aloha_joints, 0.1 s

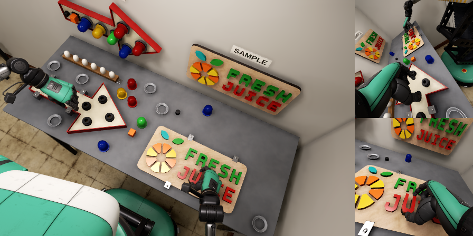R joints -26 35 5 140 28 -61 40, 360 -209 46, 7 35 -93, 99 -15 2, 32, tips 15 14 124, 15 77 125, 7 45 63, -10 43 56, -22 42 51. L joints 81 95 -86 110 124 -68 -75, 362 348 142, 0 0 -100, -16 99 0, 22, tips 15 -21 124, 15 -73 126, 6 -43 74, -10 -40 66, -21 -39 59. Torso joints 286. Base. Camera 158 -150 960, 39 12 -91, 43 -90 7
[1.421, 1.654, -1.496, 1.928, 2.164, -1.182, -1.306, 0.23, 0.015, -0.021, 0.124, 0.015, -0.073, 0.126, 0.006, -0.043, 0.074, -0.010, -0.040, 0.066, -0.021, -0.039, 0.059, -0.455, 0.609, 0.089, 2.437, 0.487, -1.070, 0.693, 0.34, 0.015, 0.014, 0.124, 0.015, 0.077, 0.125, 0.007, 0.045, 0.063, -0.010, 0.043, 0.056, -0.022, 0.042, 0.051, 0.286, 0.000, 0.000, 0.000]

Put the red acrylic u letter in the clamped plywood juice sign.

[1.421, 1.654, -1.496, 1.928, 2.164, -1.182, -1.306, 0.23, 0.015, -0.021, 0.124, 0.015, -0.072, 0.126, 0.006, -0.044, 0.073, -0.010, -0.040, 0.065, -0.021, -0.039, 0.059, -0.462, 0.619, 0.087, 2.410, 0.517, -1.037, 0.665, 0.18, 0.017, 0.036, 0.120, 0.017, 0.057, 0.121, 0.007, 0.044, 0.063, -0.010, 0.043, 0.056, -0.021, 0.041, 0.052, 0.286, 0.000, 0.000, 0.000]
